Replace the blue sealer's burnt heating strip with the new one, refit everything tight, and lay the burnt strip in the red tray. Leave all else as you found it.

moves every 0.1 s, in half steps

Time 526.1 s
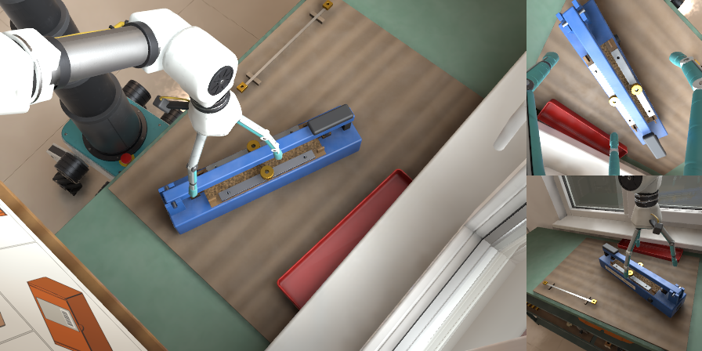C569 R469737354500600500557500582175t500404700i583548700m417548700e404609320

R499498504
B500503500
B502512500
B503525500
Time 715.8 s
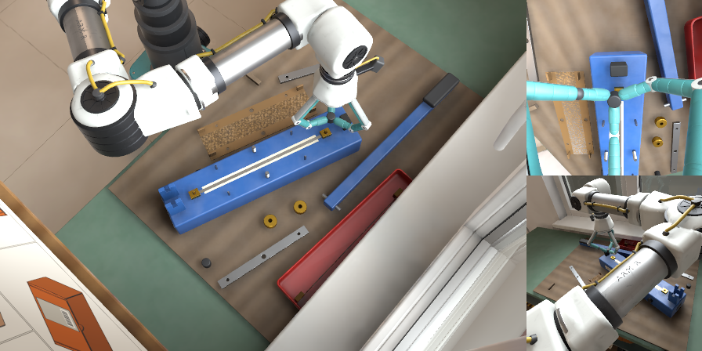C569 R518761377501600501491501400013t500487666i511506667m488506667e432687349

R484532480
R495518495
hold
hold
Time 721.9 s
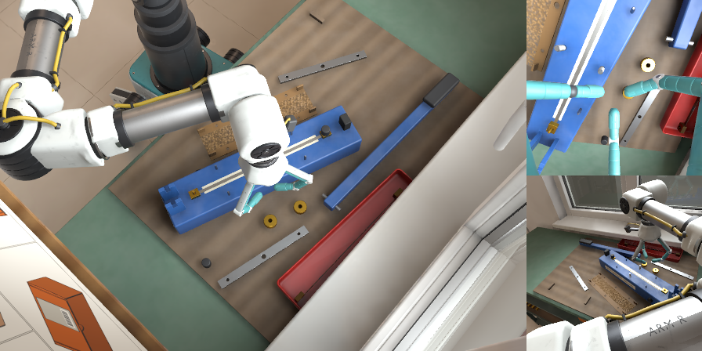C569 R485762341499600502546503411030t500479667i519511667m481510667e393694342

R394530392502448502500e414518509
R394534392500448502500
R397544395500450502500
R404552402500454502500
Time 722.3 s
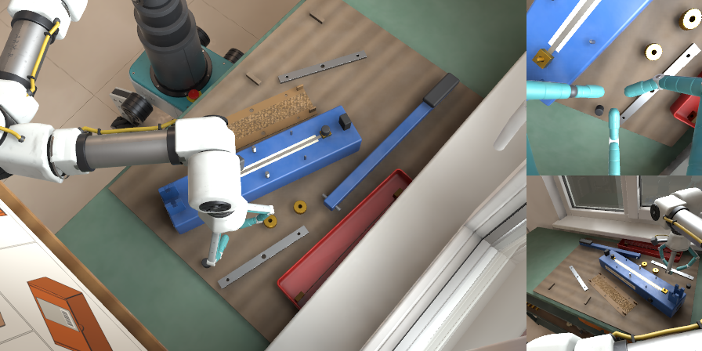C569 R467768322498600503570504429030t500479667i519511667m481510667e379697343

R426558425500464502500
R449554449500474502500
R472538476
hold
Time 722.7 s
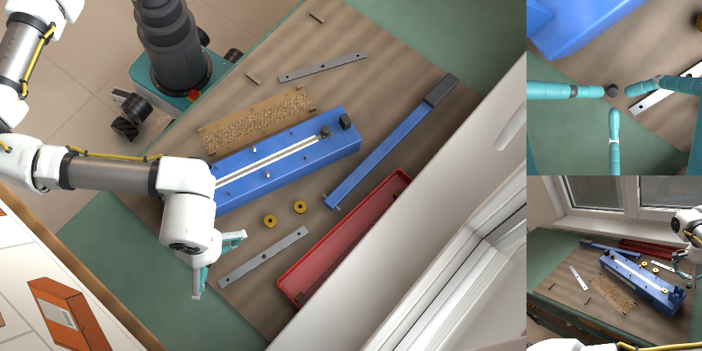C569 R457778311496600503582505442030t500479667i519511667m481510667e374700345

hold
R500498502498500500500
hold
hold
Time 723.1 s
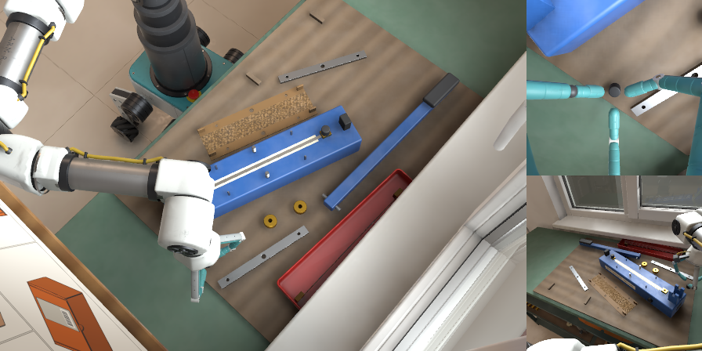C569 R456779311496600503582505443030t500479667i519511667m481510667e374701345

R501508504
R499522504
R499532504
R500532502
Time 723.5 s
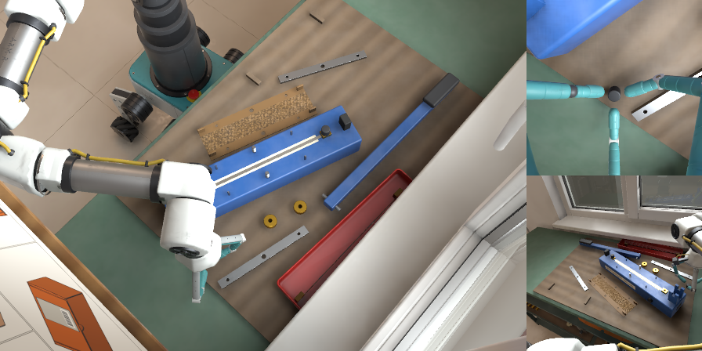C569 R456783311496600503582505443030t500479667i519511667m481510667e374701345

R499522504
R499512504
hold
Rt500503500i498499500m502499500
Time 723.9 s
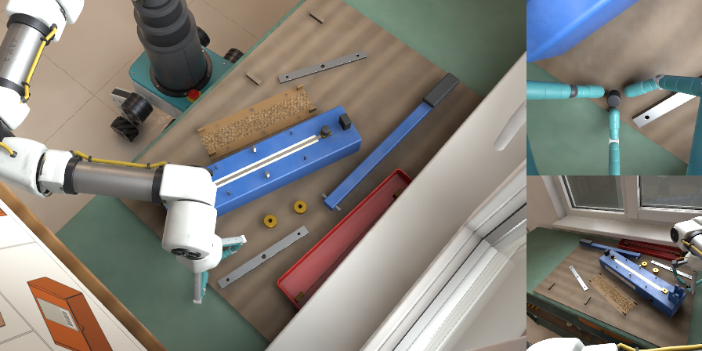C569 R456785311496600502582505443030t500479667i519511667m481510667e374702345

Rt500505500i496498500m504498500
R500496502t500505500m504498500
Rt500505500i496498500m504498500
Rt500505500i496497500m504498500
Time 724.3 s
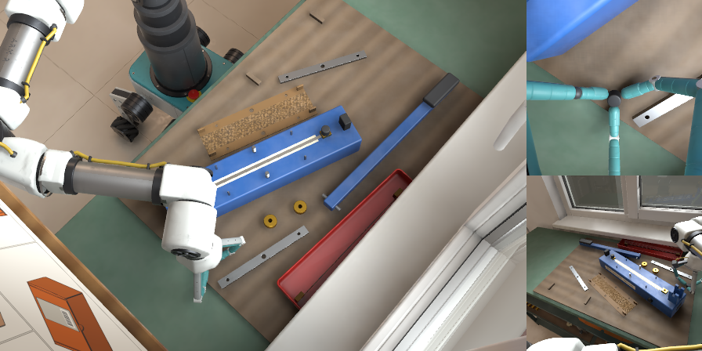C569 R456785311496600502582505443019t500485667i514508667m486508667e374702345

Rt500505500i496497500m504498500
Rt500505500i496497500m504498500
Rt500501499i498499499m502499499
Rt500504496i494497496m505497496
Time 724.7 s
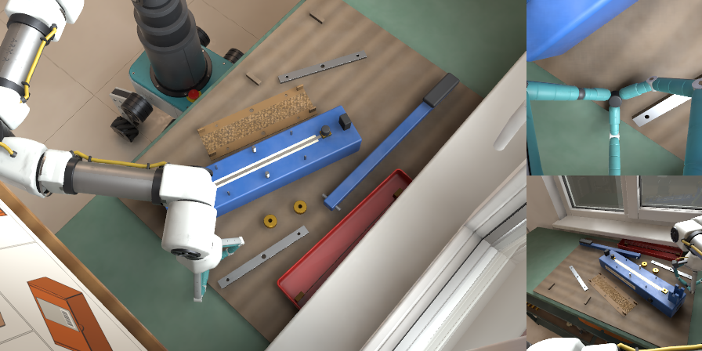C569 R456785311496600502582504443015t500488668i512507668m487507668e374702345

Rt500507495i491495494m509495494
Rt500507495i491495494
hold
Rt500506497
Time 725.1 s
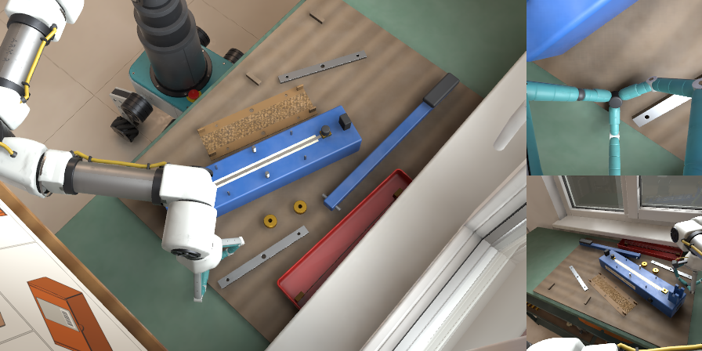C569 R456785311496600502582505443013t500489665i512507667m488507667e374702345

hold
Rt500505498m509495495
hold
hold
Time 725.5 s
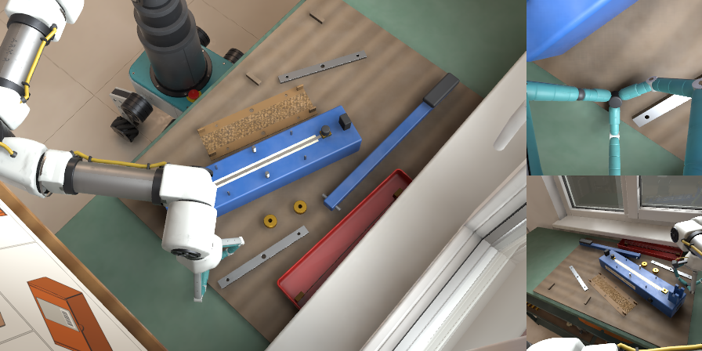C569 R456785311496600502582505443013t500489666i512507667m488507667e374702345

R499486504
R499476504
R499468504
R500470502
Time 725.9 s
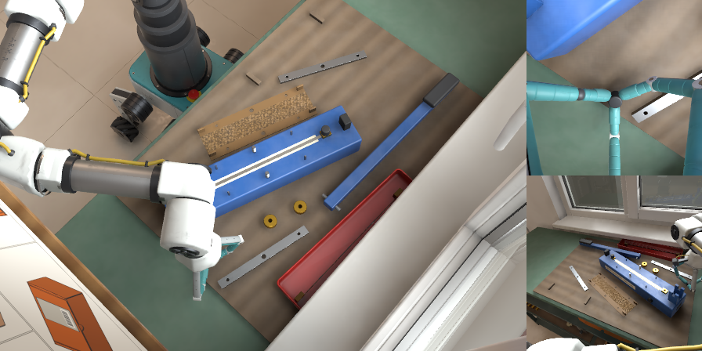C569 R456782311496600502582504443013t500489666i512507667m488507667e374702345

R500478502
hold
hold
hold
R499474506
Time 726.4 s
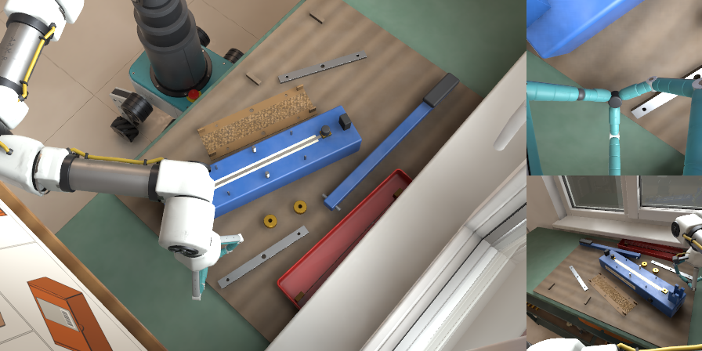C569 R456780311496600502582504443013t500489666i512507667m488507667e374701345

R498450512
R496416530498500498500e487480503
R491396553i490496495m509494495e474476509
R485390581498498498500
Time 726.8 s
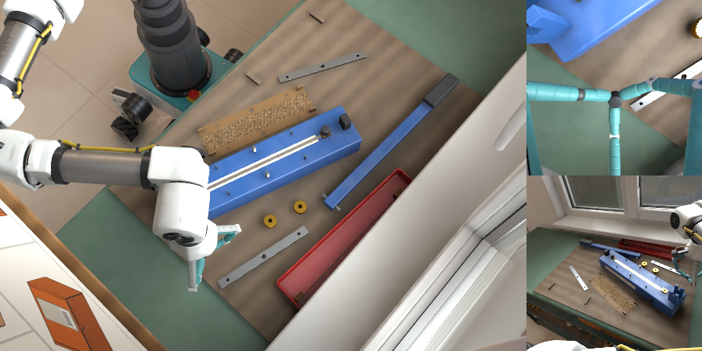C569 R456770315497600502582503443013t500489666i512507667m488507667e371699345

R481400602498498498500
R477424620498496498500
R476452626498498498500
R479492610
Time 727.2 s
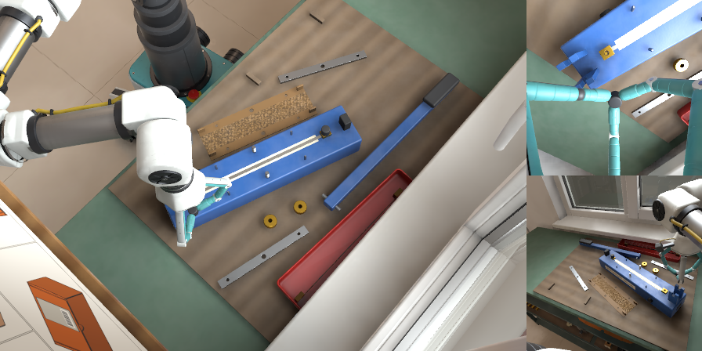C569 R452756332499600500583501444013t500489666i511507667m488507667e363697348

R486528587500498498500
R491550551
R497554526
R498536510
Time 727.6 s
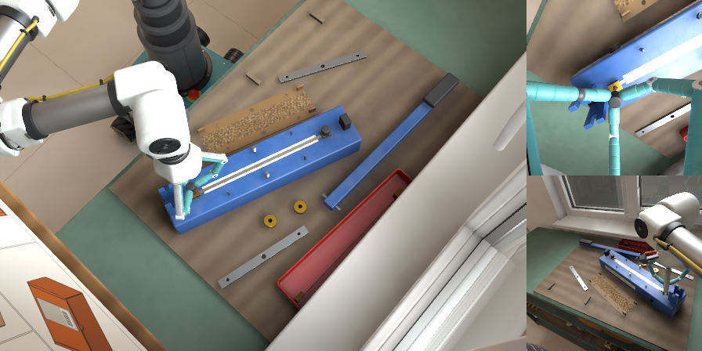C569 R451762343500600500583500445013t500489666i511507667m488507667e360699350

hold
hold
hold
R500498502t500506497i489495494m511494493
R500502502t500508496i487494492m514493491
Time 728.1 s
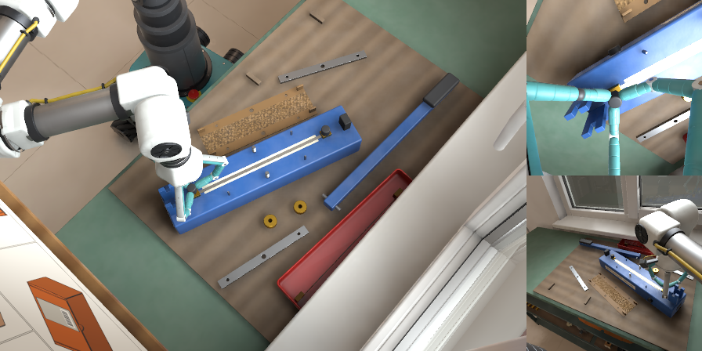C569 R451765343500600500583500445013t500489666i511507667m488507667e359699350

R500508502t500509496i486493492
R500510502
R500512502
R500510502
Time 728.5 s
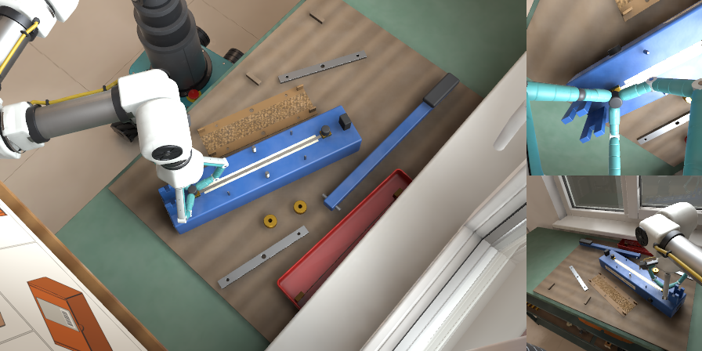C569 R451767343500600500583500445012t500489666i511507666m488507666e359700350

R500512502
R500510502
R499512504
R499512504
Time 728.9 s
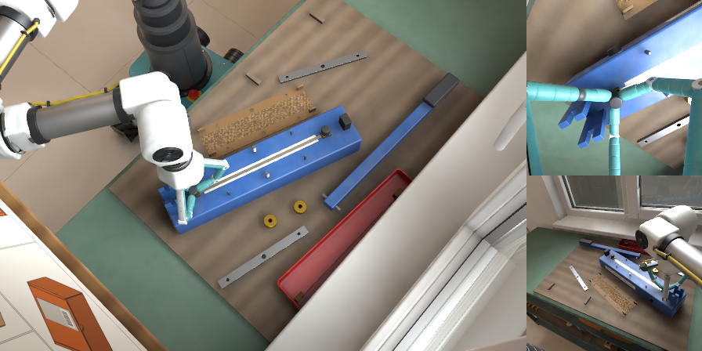C569 R451768343500600500583500445012t500489666i511507666m488507665e359700350

R499514504
hold
hold
hold
R499502504
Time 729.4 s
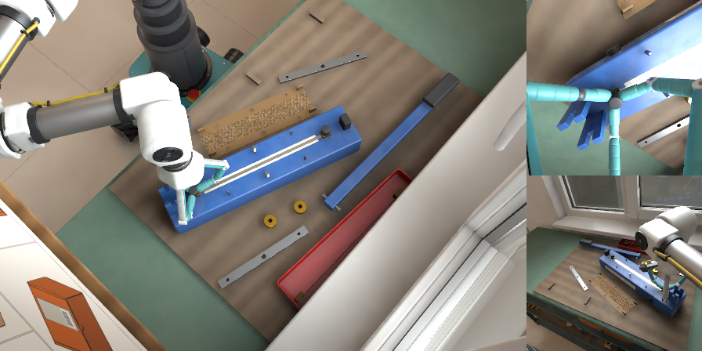C569 R451769343501600500583499445012t500489666i511507666m488507664e359700350

R499494504i486494493m513493495
R499492504
hold
Rt500507497i488495493m512494495
Rt500505498i490496494m510495496
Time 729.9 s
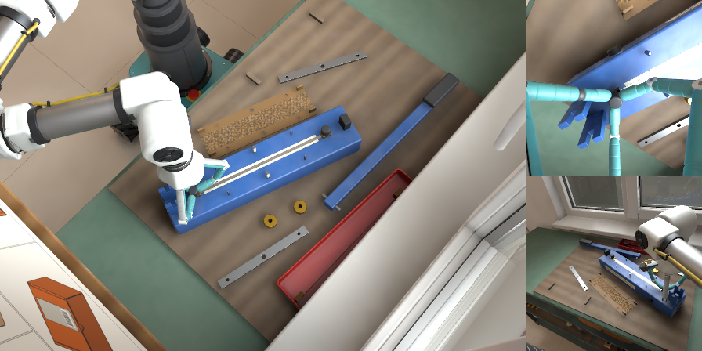C569 R451768343500600500583500445013t500489667i511507667m488507666e359700350

hold
Rt500505497m510495495
hold
hold
R500494502
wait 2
R500494502t500507496i488495493m512494494
Rt500508495i487494492m513494492
Rt500509494i486494491m514493491
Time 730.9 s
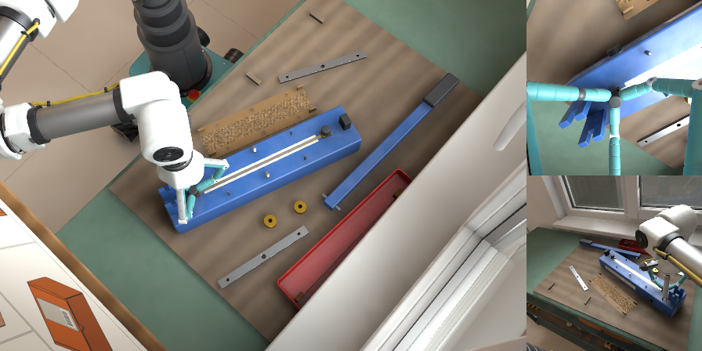C569 R451768343500600500583500445013t500489666i511507666m488507667e359700350

hold
hold
R499496504t500508495
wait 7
Rt500506497i490495494m510495494
R500494502t500502499i497498498m503498498
Rt500499500i501500500m500500501
Rt500498500i501501500m499501500
Ri501501500m498501500
Rt500498499i501501499m498501499
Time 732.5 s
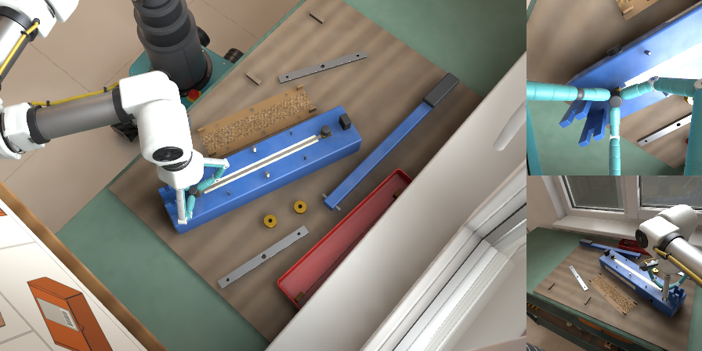C569 R451768343500600500583500445017t500487667i513508667m486508667e359700350

Rt500493500i505503500m495503500
Rt500493500i505503500m496502500
Rt500494501i504502501
R499484504
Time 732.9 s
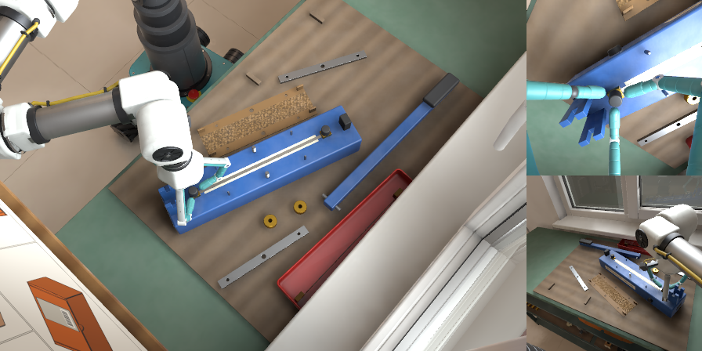C569 R451768343500600500583500445029t500480667i518511667m482510667e359700350

R499464504
R500436502
R502416502
R500414502
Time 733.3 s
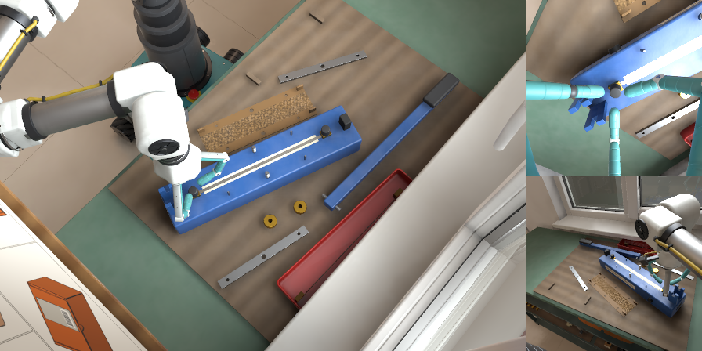C569 R451760343500600500583500445029t500479667i518511667m482510667e360699350

R499424504
R499448504
R499470504
hold
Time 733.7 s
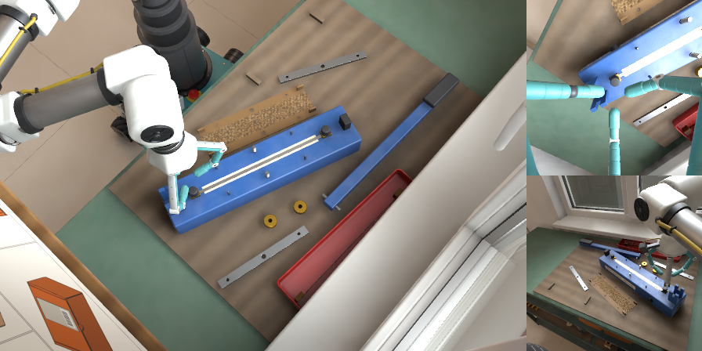C569 R451750343500600500583500445029t500479667i518511667m482510667e361697349

hold
hold
Rt500499502i501500502m499501502
Rt500487514i510506514m490506514
Rt500462528i531518528m468518529
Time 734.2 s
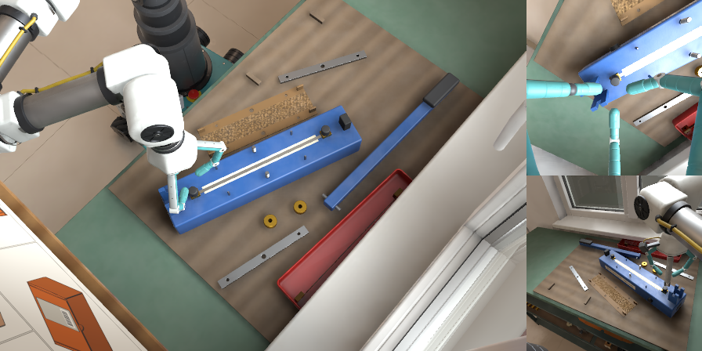C569 R450750343500600500583500445045t500470677i525515677m475514676e361697349

Rt500445529i548528529m452528529
Rt500447517i551529516m449529516
hold
Rt500483499i515508499m485509499
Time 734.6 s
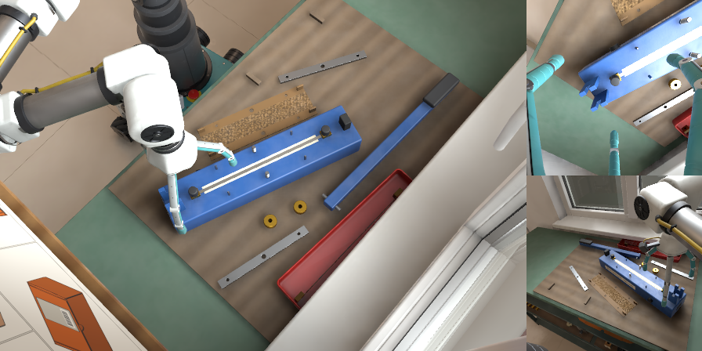C569 R450750343500600500583500445172t500410701i581547700m419547699e361697349

hold
hold
R513488517500504498500t500504499i496498500m505497500
R528480534500508498500t500510500i491495500m510494500
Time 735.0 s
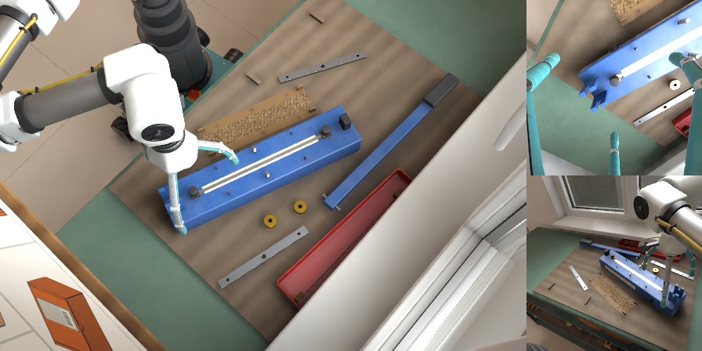C569 R451749344500600500583500444172t500407699i581546700m420546699e361697349

R550476564503514496500t500512500i489494500m511493500
R569478588505520497500t500513500i490494500m511494500
R584486606505524495500t500512500i490494500m511494500e572474478
R591492613507526495500t500512500i490494500m511494500
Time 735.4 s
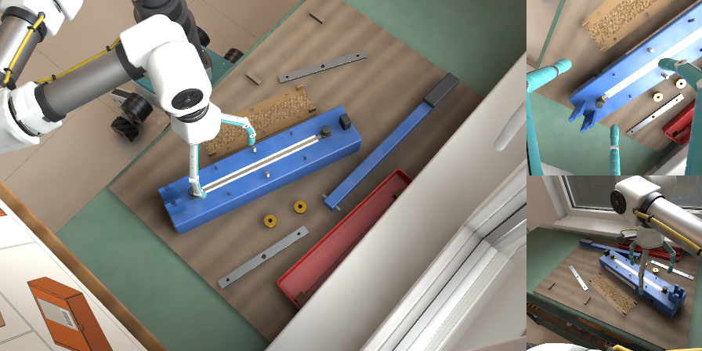C569 R463746358502600502576499435139t500424699i567538700m435538699e371694346

R592498615505526495500t500512500i490494500m511494500
R590504617507526495500t500512500i490494500m511493500
R590512617506526493500t500512500i490494500m511493500
R590516615506526493500t500512500i490494500m511493500e598484492
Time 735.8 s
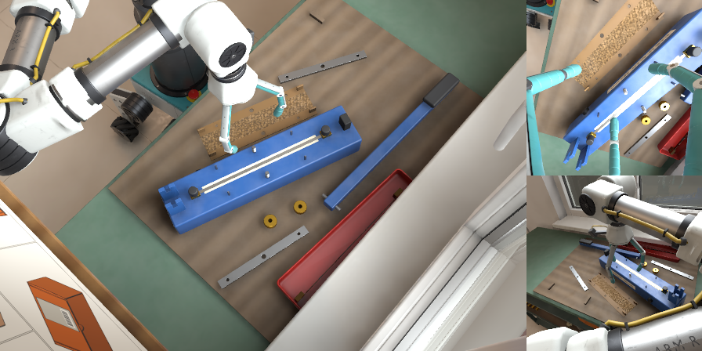C569 R479747377506600504565500424108t500440699i554531699m449529699e388690343

R590524615506526491500t500512500i489494500m511494500
R591530613506526491500t500512500i489494500m511494500
R587542612506526491500t500512500i489494500m511494500
R582554607506524493500t500512500i490494500m510494500
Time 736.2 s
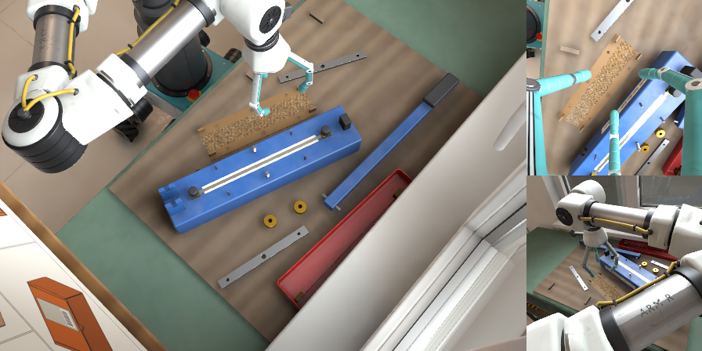C569 R494753396510599506553500415077t500456700i540523699m463522699e407688343

R574570597504522493500t500512500i490494500m510494500
R562582583503518495500t500512500i490494500m510494500e583538511
R543582558503514495500t500512500i490494500m510494500e555538510
R524570534t500512500i489494500m510494500
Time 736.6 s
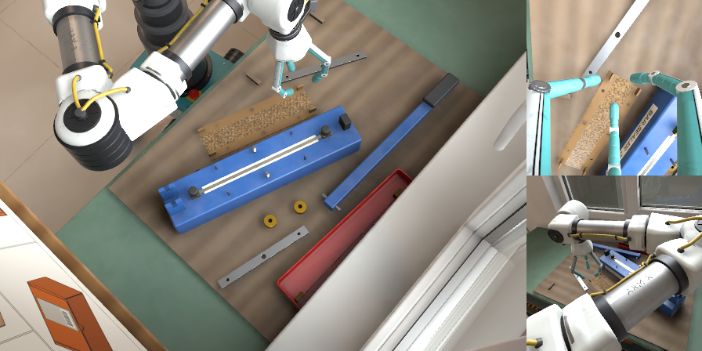C569 R504766408513599506544500410047t500472700i528516700m475514699e424693345

R509544514t500512500i489494500m510494500
Rt500510500i489494500m510495500
Rt500505500i491495500m504498500
Rt500503500i495497500m504498500
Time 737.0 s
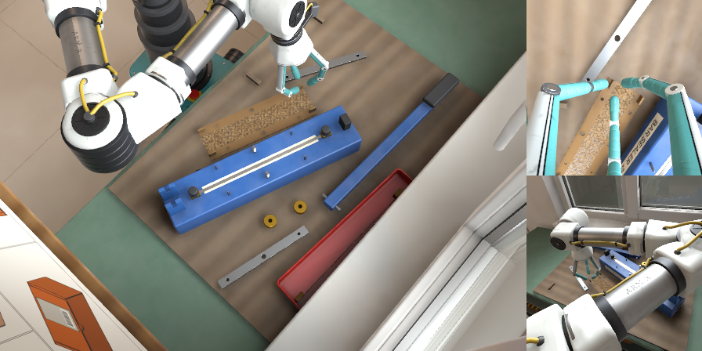C569 R505771409514599507543500410022t500483700i515509700m485509699e425696345

Rt500503499i497498499m503498499
Rt500510497i491495496m511493496
Rt500500501i499500500m500500501
Rt500497501m498501501
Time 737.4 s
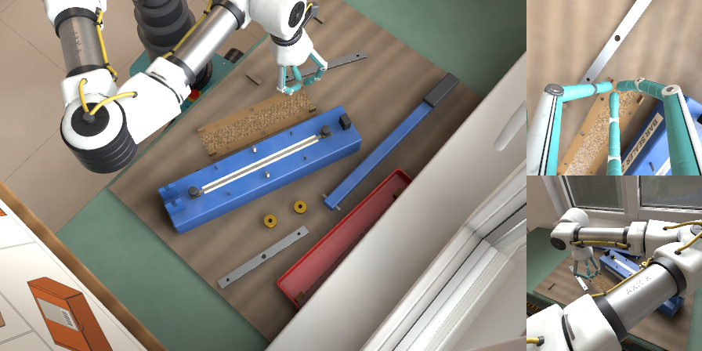C569 R505771409514599507543500410012t500487699i511506698m490506698e425696345

hold
Ri502501501
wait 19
R499510504
R499522504
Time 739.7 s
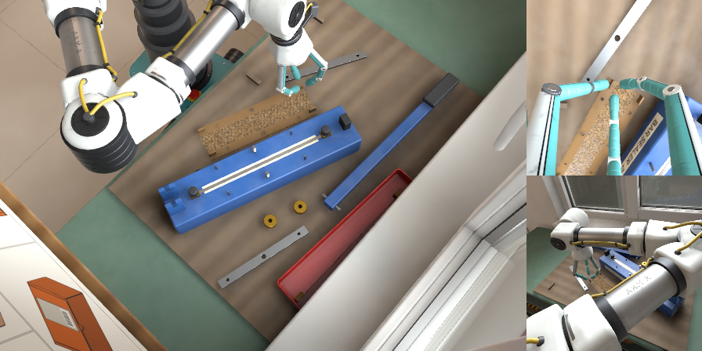C569 R505771409514599507543500410019t500484699i514508700m487508699e425696345

R499532504
R499530504
R500520502
hold
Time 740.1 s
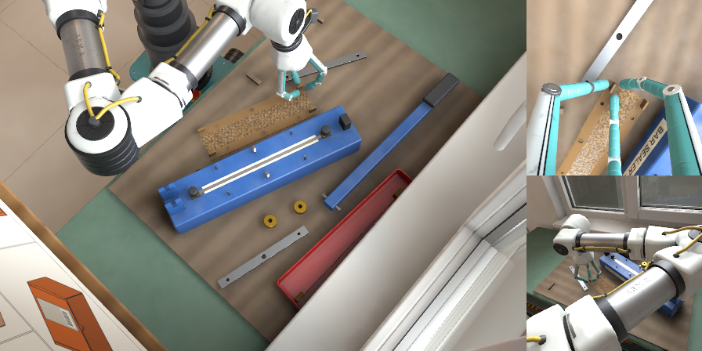C569 R505776409514599507543500410019t500484699i514508700m487508699e425699345

R500502502
Rt500502500i497498500m502499500
Rt500505500i495497500m503498500
Rm503498500
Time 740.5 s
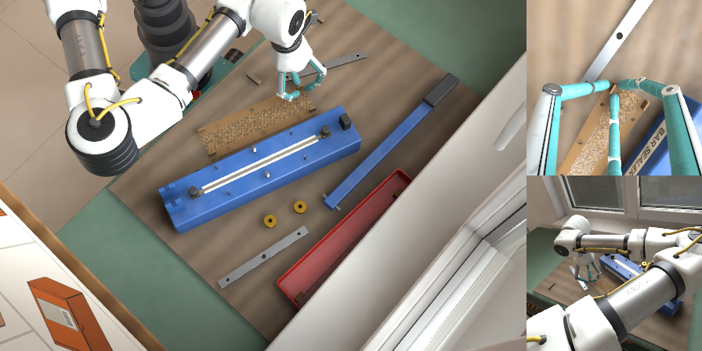C569 R505777409514599507543500410014t500486699i511507700m488507699e425700345

Rt500505500i495497500m503498500
Rt500505500i495497500m503498500
Rt500505500i495497500m504498501
Rt500499500i500499500
